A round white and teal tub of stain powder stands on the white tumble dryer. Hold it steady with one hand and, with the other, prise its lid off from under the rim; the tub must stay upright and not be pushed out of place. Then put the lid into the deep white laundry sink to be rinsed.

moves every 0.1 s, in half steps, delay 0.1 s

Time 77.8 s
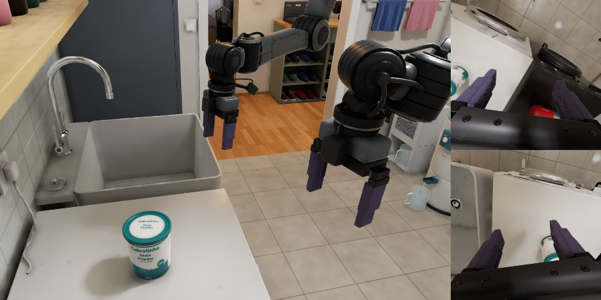C529 R496612461492599492560498420070e565554528 L546590367495600495551499414094e613548423

R470476485486474522469 L469486510491496511500
R468472482486474522500 L467484508491496513500
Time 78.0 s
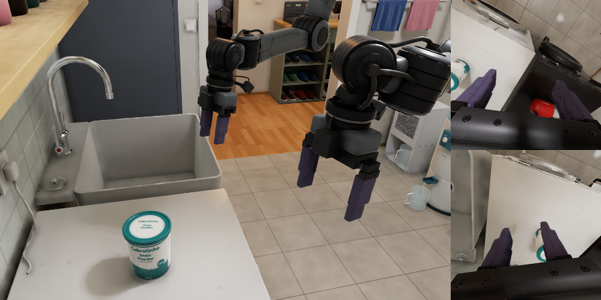C529 R493609459485598486568500426041e565555530 L542589368491599491552497415094e615549423

R468472484488476521500 L467486508489498513500
R468472486489476523500 L467486510489498511500
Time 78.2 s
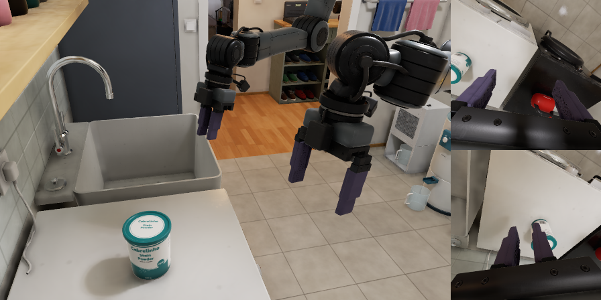C529 R489606457479595479575502434024e565555532 L538587369486598487554497416094e616549422

R468472486489476525500 L469484510491498511500
R470470485491476525500 L469484510491498513500
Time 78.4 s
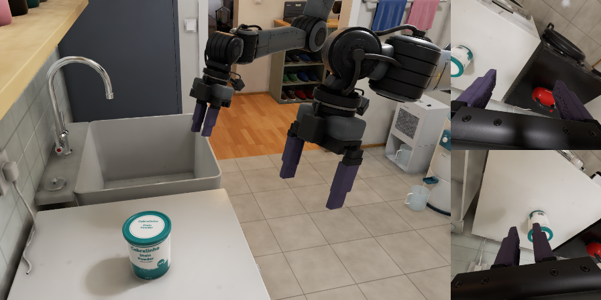C529 R486603455473592473580506441024e565555534 L535585370482597483555495416094e617550421

R472470487491476525500 L469484510491500513500
R474470487491476525500 L469484510491504511500
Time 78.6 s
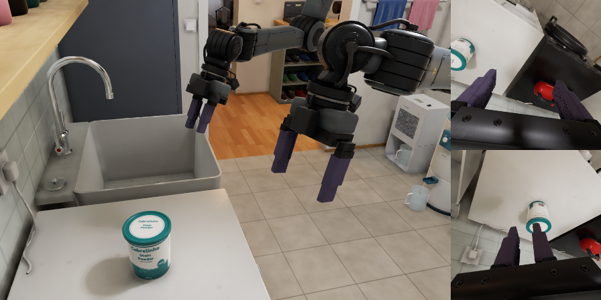C529 R482599454466588467585513448024e564555536 L531583371478595480556495417094e619550420

R476472487493476523500 L469484512491506511500
R480470484493474523500 L469484512493508511500
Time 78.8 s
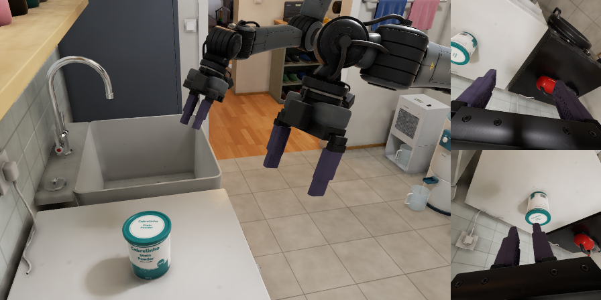C529 R479596452461583460588520456024e563556539 L528582372473594477555495417094e620550418

R480470486493474525500 L469484512493510513500
R482472486493474525500 L469484514493510513500
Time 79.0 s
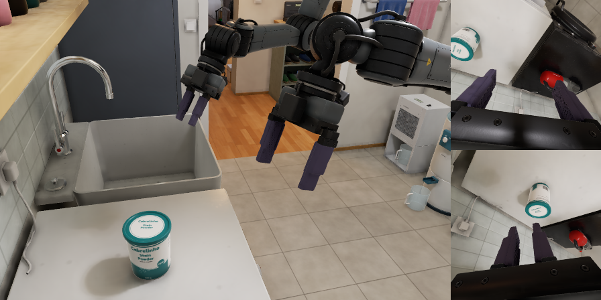C529 R477593450458579454590526464024e561555541 L524580374469592475553494415094e620549417

R482470486493474523500 L471486513493512511500
R482468486493476525500 L469484514493512511500
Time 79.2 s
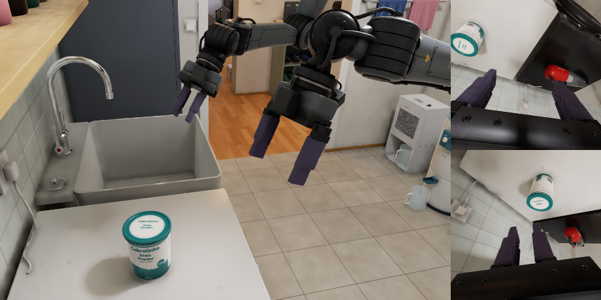C529 R475590449456573448590534473024e560555543 L521578375463589474549495413094e621549415

R484468486493476525500 L470484516495512511500
R488470485493474525500 L470484518495514513500
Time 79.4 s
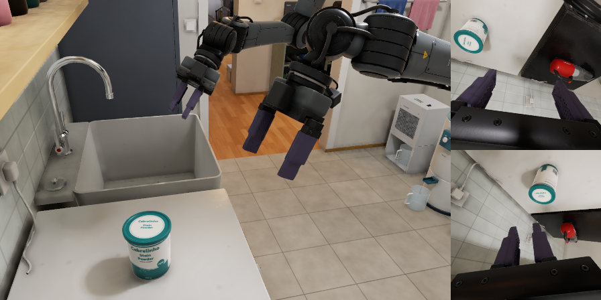C529 R473586447454568442588542480024e558555545 L517576377459587473546494411094e622549413

R488468485493476525500 L470484518495514513500
R488468487493476525500 L470484518495514513500
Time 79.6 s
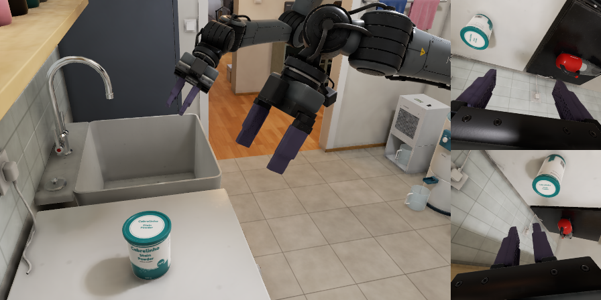C529 R471582446454561436585551488024e556554547 L514575379453584474541494409094e622548412

R490468487493476525500 L468482520495516513500
R491468489493476527500 L468480520497516512500
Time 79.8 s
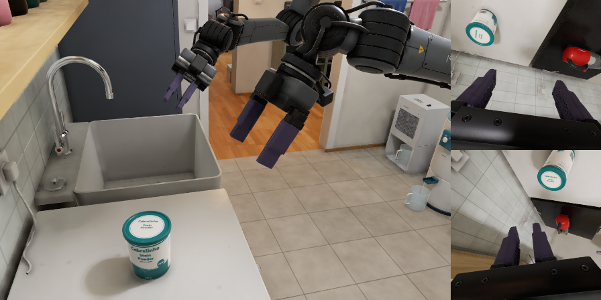C529 R470579444455555430581558494024e554553549 L510573381448582475536495407094e622548411

R492466487491476527500 L470482522497514512500
R491466489491478525500 L471482524497514512500e499494488
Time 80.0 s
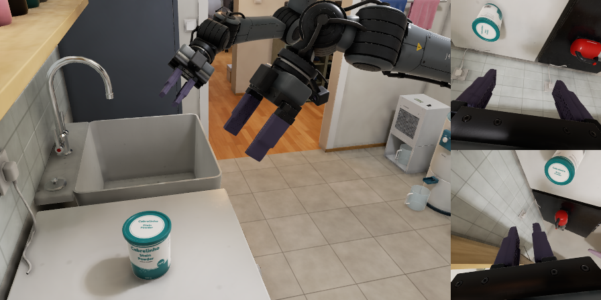C529 R469575443456549424575566500024e551552551 L507571383443579477531495405094e622547411

R493466489491480525500 L471482524497516512500
R495464489489480527500 L469482524500516514500
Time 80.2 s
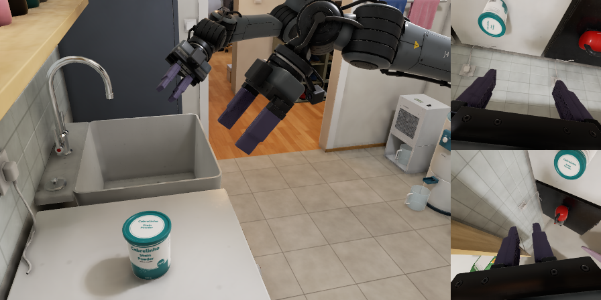C529 R468571441458542419568574503024e549551553 L504569386438576480526495404094e622547409

R495464491489480527500 L469482526500516514500
R495464491489480527500 L471480526500516514500
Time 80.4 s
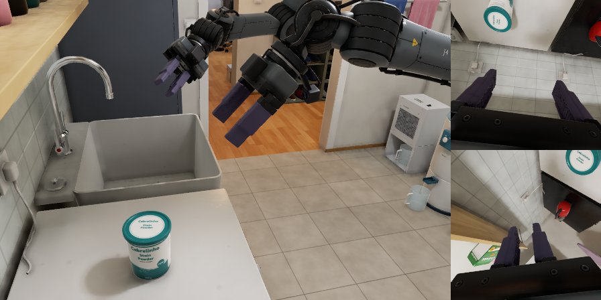C529 R468567440461534414559581505024e547550554 L500567388433572483520496402094e621546409

R495462491487480528500 L471478526500516514500
R495462493485482528500 L471480528500516514500
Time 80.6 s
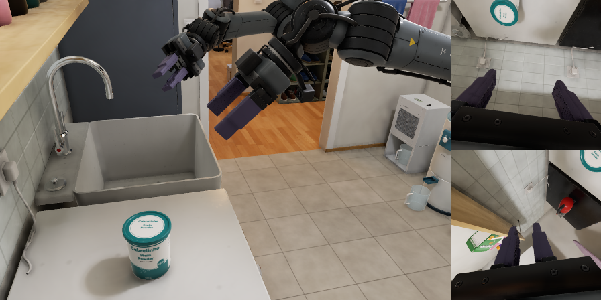C529 R467563439464526410549587506024e545548554 L497564391428569487514496401094e621546409

R495462495485484530500 L471480530502514514500
R495460495485486530500 L471480530502514514500
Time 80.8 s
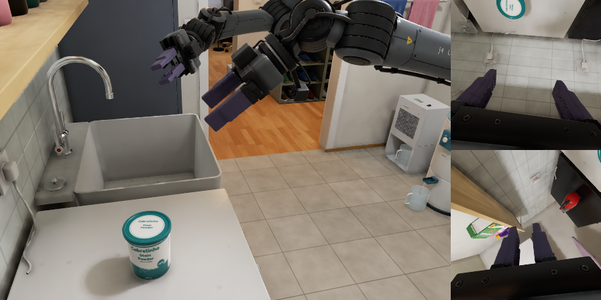C529 R466559438469518407539592504024e543547555 L493562394424565492508497400094e620546409

R496460496485486528500 L471478530502514514500
R494464497491486529500 L471478532501514510500
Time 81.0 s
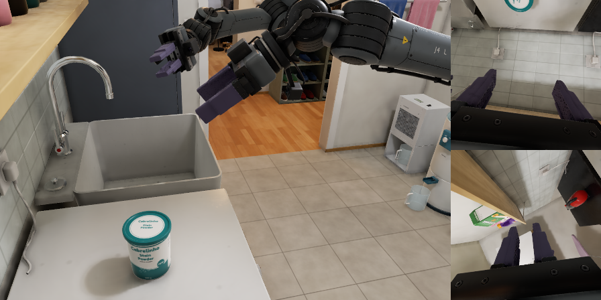C529 R466555437472509404528596501024e541546555 L490560398420560496503498400094e619545409

R492470499498488530500 L472480534503514506500
R492474499501490528500 L473484531502512504500
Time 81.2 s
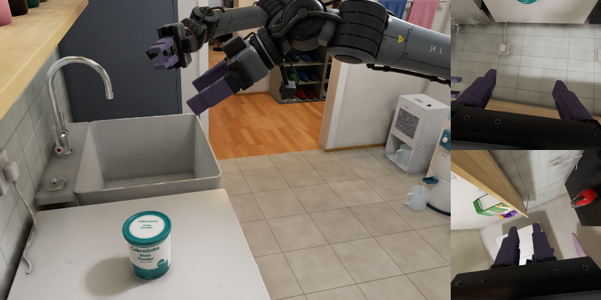C529 R465550437477502403517599498024e538543555 L487557401418557501498498400094e617545410

R494480499503492524500 L481490524502508502500
R496488498502496514500 L489494513502504500500
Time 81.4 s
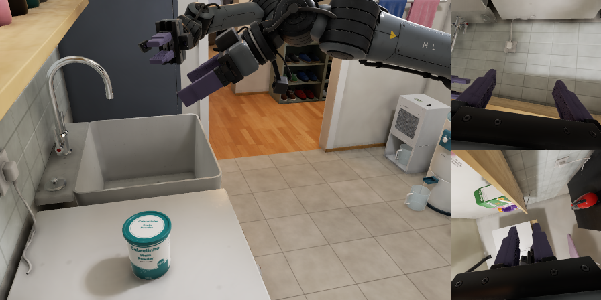C529 R464547437481500402506600499024e535541555 L484555405417556505493499400094e614543410

L496498504
R502502500
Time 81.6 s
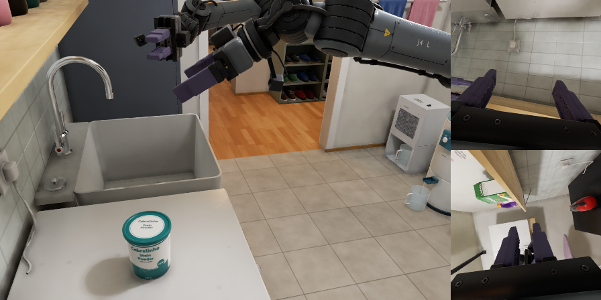C529 R464546437482500402500600500024e533539555 L482555406417556507491500400094e612543411

hold
hold
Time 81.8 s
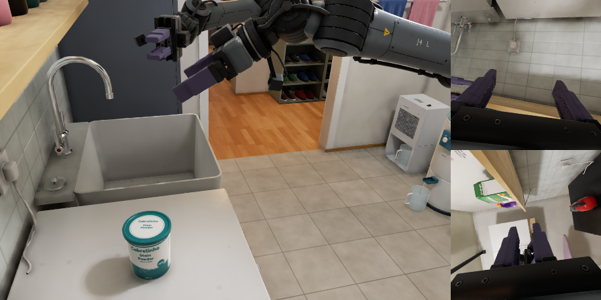C529 R464546437482500402500600500024e533539555 L482555406417556507491500400094e612543411

hold
R500502500
R500506500e502508496 L500506500
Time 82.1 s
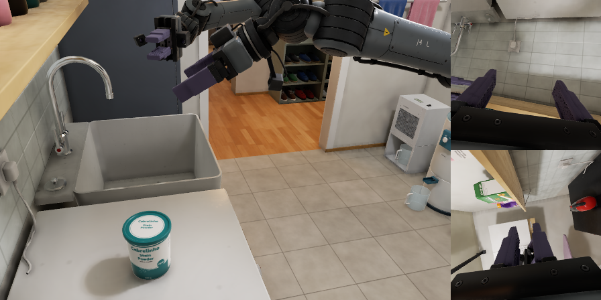C529 R464546437482500402500600500024e533539555 L482555406417556507491500400094e612543411

R500512500e502516498 L500514500e500512498
R502520500e500522500 L502520500e500520498
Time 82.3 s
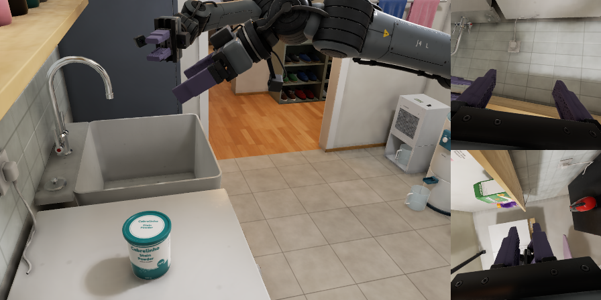C529 R464547437482500402500600500024e534540555 L482556406417556507491500400094e612543411

R500526500e500526500 L500524500e500526500
R500532500e500532500 L500532500e500532500
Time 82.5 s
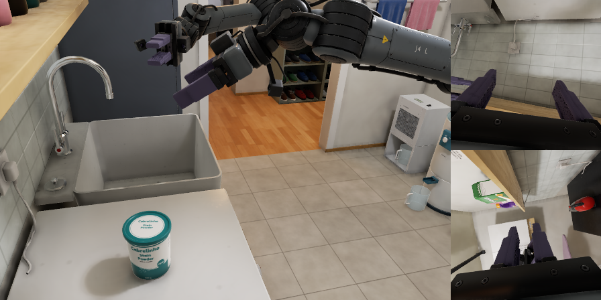C529 R464550437482500402500600500024e534542555 L482558406417556507491500400094e612545411

R500538500e500538500 L500538500e500538500
R500544500e500542500 L500544500e500542500
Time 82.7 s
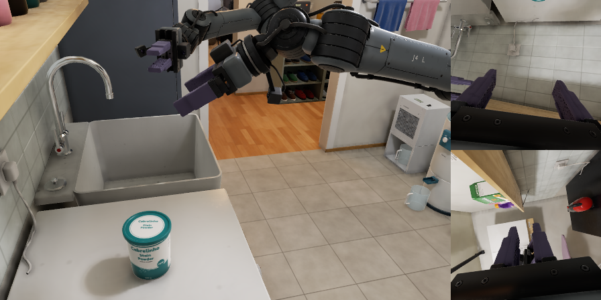C529 R464554437482500402500600500024e534546555 L482562406417556507491500400094e612549411

R500548500e500542498 L500550500e502544502
R500548500e502542498 L500550500e502542502
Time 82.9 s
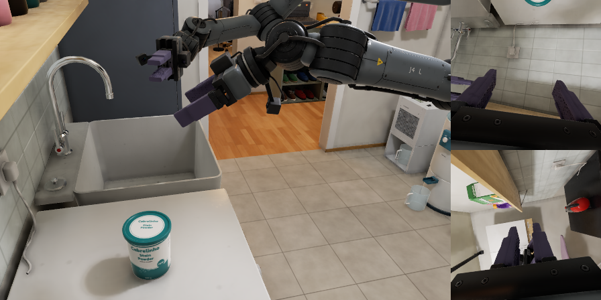C529 R464559437482500402500600500024e534551555 L482568406417556507491500400094e612553411

R500546500e500540498 L500544500e500540500
R500540500e500540500 L500540500e500540500
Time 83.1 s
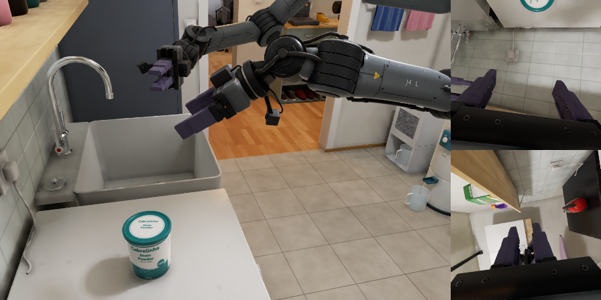C529 R464564437482500402500600500024e534555555 L482573406417556507491500400094e613558411

R500538500e500540500 L500538500e500540500
R500540500e500540500 L500538500e500540500
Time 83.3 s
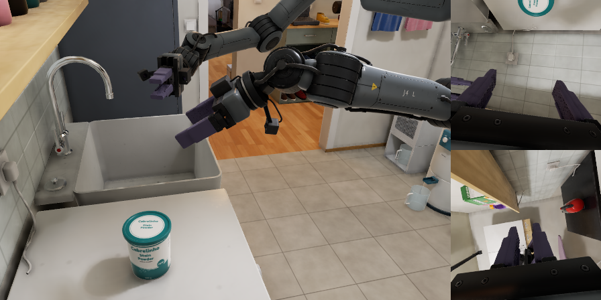C529 R464569437482500402500600500024e534560555 L482578406417556507491500400094e613563411

R500542500e500540500 L500540500e500540500
R500538500e500540500 L500538500e500538500
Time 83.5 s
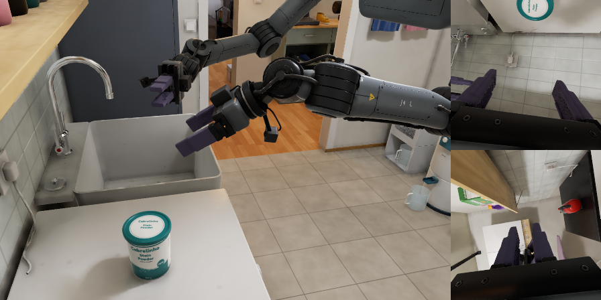C529 R464574437482500402500600500024e534564555 L482582406417556507491500400094e613567411

R500538500e500538500 L500540500e500538500
R500538500e500538500 L500538500e500538500
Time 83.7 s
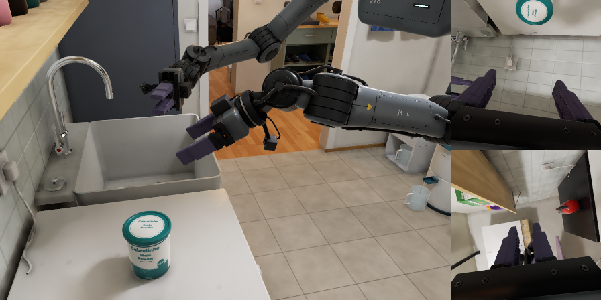C529 R464578437482500402500600500024e534569555 L482587406417556507491500400094e613572411

R498538500e500538500 L500538500e500538500
R500538500e500538500 L500536500e498538500
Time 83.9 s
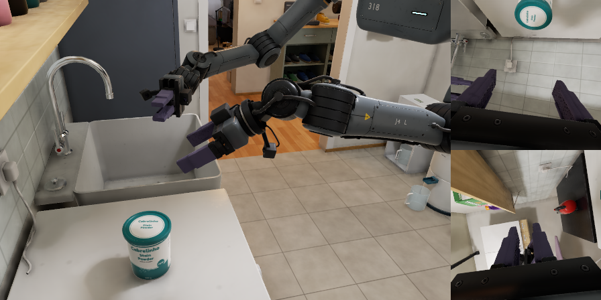C529 R464582437482500402500600500024e534573555 L482591406417556507491500400094e613576411

R500536500e500538502 L500536500e500538500
R500538500e500538502 L500538500e500538500
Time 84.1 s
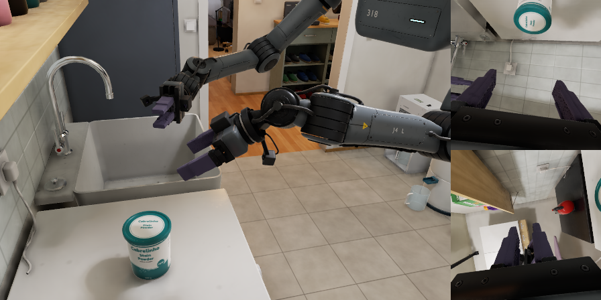C529 R464586437482500402500600500024e534577555 L482595406417556507491500400094e613580411

R500538500e500538500 L500538500e500538500
R500538500e500538500 L500538500e500538500
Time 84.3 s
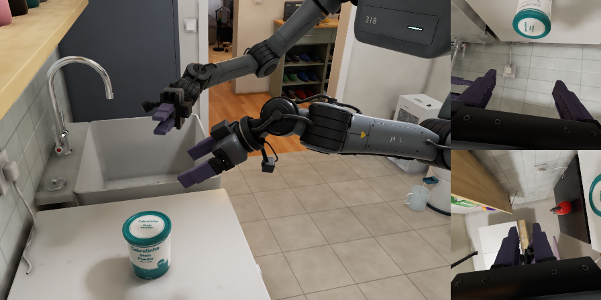C529 R464591437482500402500600500024e534582555 L482600406417556507491500400094e613585411

R500538500e500538500 L500538500e500538500
R500538500e500538500 L500538500e500538500
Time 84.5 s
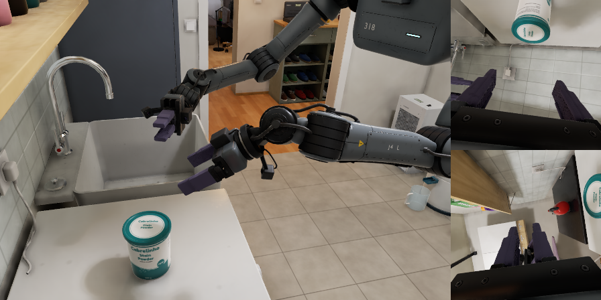C529 R464595437482500402500600500024e534586555 L482604406417556507491500400094e613589411

R500538500e500538500 L500538500e500538500
R500538500e500538500 L500536500e500538500
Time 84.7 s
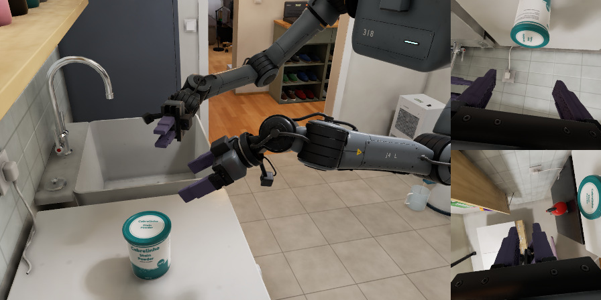C529 R464599437482500402500600500024e534590555 L482608406417556507491500400094e613593411

R500538500e500540500 L500536500e500538500
R500540500e500540500 L500540500e500540500
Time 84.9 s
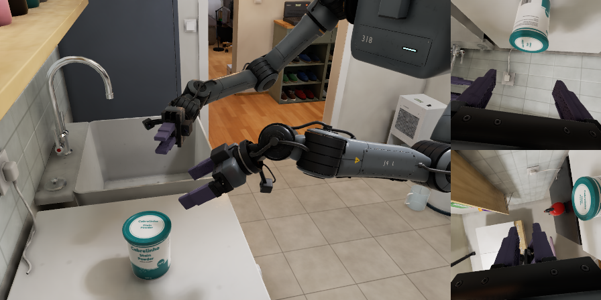C529 R464604437482500402500600500024e534595555 L482612406417556507491500400094e613598411

R500538500e500540500 L500540500e500540500
R500540500e500540500 L500540500e500540500
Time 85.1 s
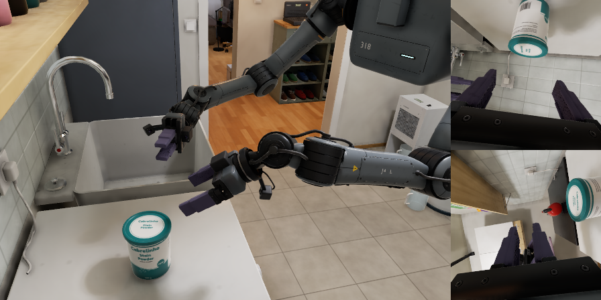C529 R464608437482500402500600500024e534599555 L482617406417556507491500400094e613602411

R500540500e500540500 L500540500e500540500
R500542500e500540500 L500542500e500540500
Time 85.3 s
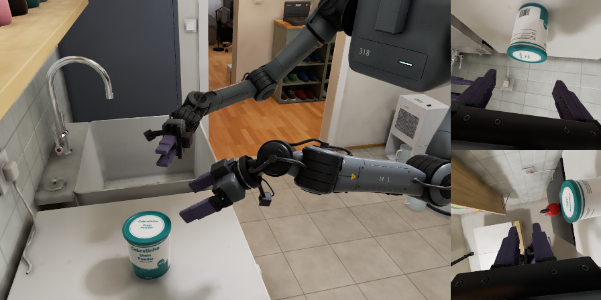C529 R464613437482500402500600500024e534604555 L482621406417556507491500400094e613606411

R500540500e500540500 L500540500e500540500
R500538500e500540500 L500538500e500540500
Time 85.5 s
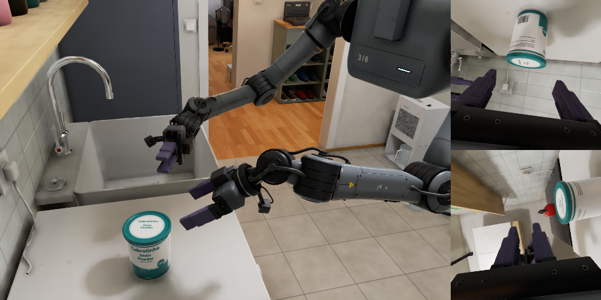C529 R464617437482500402500600500024e534608555 L482626406417556507491500400094e613611411

R500540500e500540500 L500540500e500540500
R500538500e500540500 L500538500e500540500
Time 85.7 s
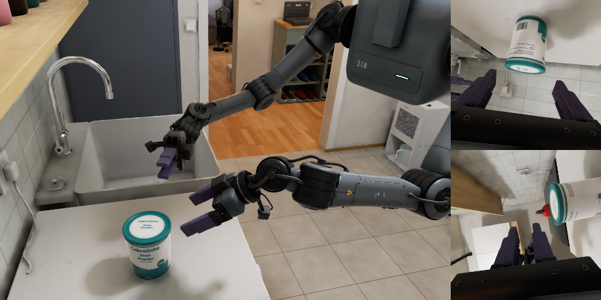C529 R464621437482500402500600500024e534613555 L482630406417556507491500400094e613616411

R500540500e500540500 L500540500e500540500
R500540500e500540500 L500540500e500540500
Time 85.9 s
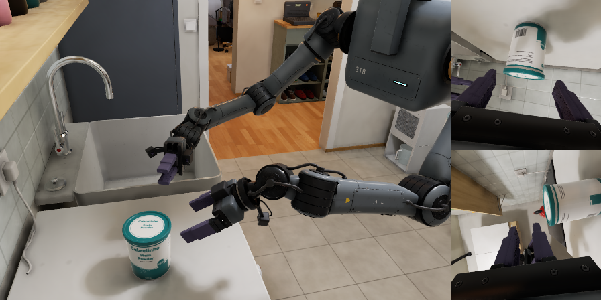C529 R464626437482500402500600500024e534617555 L482635406417556507491500400094e613620411

R500540500e500540500 L500540500e500540500
R500540500e500540500 L500538500e500540500
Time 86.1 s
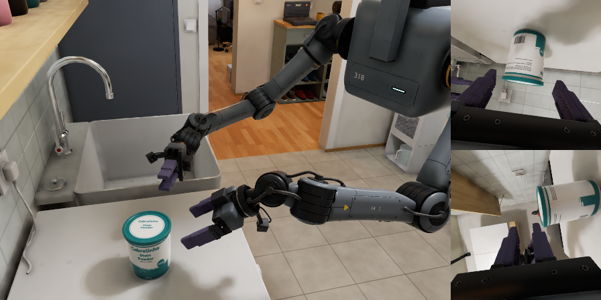C529 R464630437482500402500600500024e534622555 L482639406417556507491500400094e613625411

R500538500e500540502 L500536500e498540500
R500532500e500540502 L500532500e498538498
